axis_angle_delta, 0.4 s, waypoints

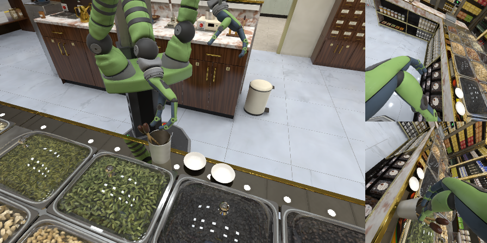R 649 -152 130, 28 -43 -85, 82 57 -1, 24, tips 15 21 147, 23 60 144, 6 61 144. L 519 190 298, 53 -51 -68, -44 -85 30, 118, tips 15 27 141, 23 -110 144, 6 -110 144. Camera 1151 -308 579, -69 34 -64, 43 90 2

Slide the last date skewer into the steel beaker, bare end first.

right position: -0.4 1.0 1.0; rotation: -0.51 0.85 0.09 0.6; gripper: 2.9; thumb: 0.0 -0.3 0.0; index: 0.0 0.4 0.0; middle: 0.0 0.3 0.0
left position: 0.0 0.1 0.0; rotation: 0.48 -0.88 0.00 0.1
